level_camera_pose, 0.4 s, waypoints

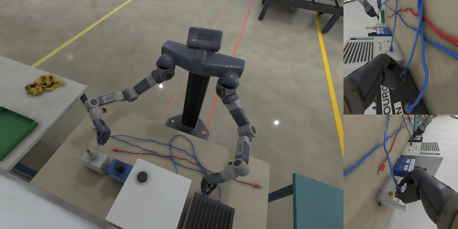R -388 954 465, -27 67 -69, 93 0 -37, 4, tips 16 34 124, 17 60 126, 7 45 62, -10 43 56, -22 42 51. L 223 1003 204, -27 70 -66, 92 0 -38, 3, tips 15 -35 124, 16 -61 125, 7 -45 63, -10 -43 56, -22 -42 51. Base. Camera 1058, 3 81 58, 100 -4 0
R403739366473567431593500463004t500500500i500500500m500500500r500500500l500500500 L556751301473570434592500462003t500500500i500500500m500500500r500500500l500500500 B500500500

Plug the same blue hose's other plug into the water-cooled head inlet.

R403739366473567431593500463000t500515495i502486495 L556751300473570434592500462000t500489496i501511497
